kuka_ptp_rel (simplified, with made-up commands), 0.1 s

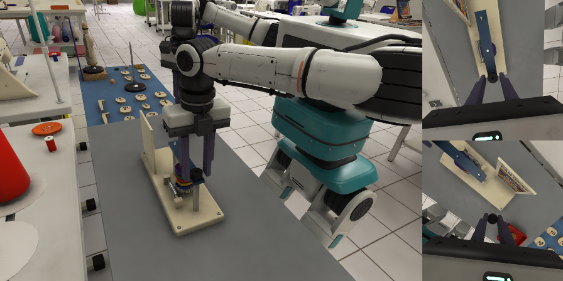R joints 113 46 -100 111 -73 90 -146, 413 -185 182, 0 1 -100, 51 -86 0, 28. L joints 107 21 -102 87 -75 85 152, 485 75 147, 0 1 -100, -100 4 0, 40. Torso joints 343. Base. Camera 673 502 532, -39 -75 -54, -90 44 4

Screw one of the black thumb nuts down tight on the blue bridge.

R: GRIP(0.5)
L: PTP_REL {A1 0.03, A2 0.00, A3 -0.04, A4 -0.04, A5 0.03, A6 -0.01, A7 0.87}
L: GRIP(0.1)
